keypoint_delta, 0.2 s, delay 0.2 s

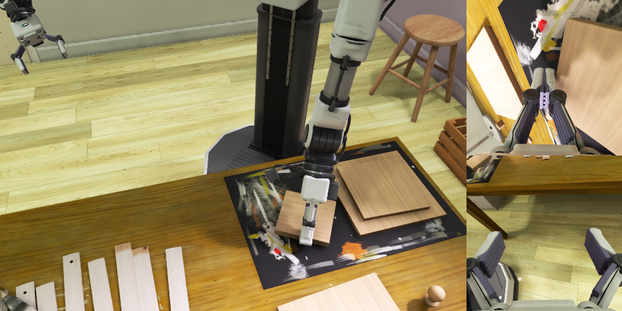R -492 578 917, 48 45 -75, -88 18 -45, 96. L 149 736 488, -15 76 -63, 18 64 74, 0. Camera 765, -1 71 71, 100 1 0

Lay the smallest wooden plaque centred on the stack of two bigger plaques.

R500500500 L507500561542500497552500497
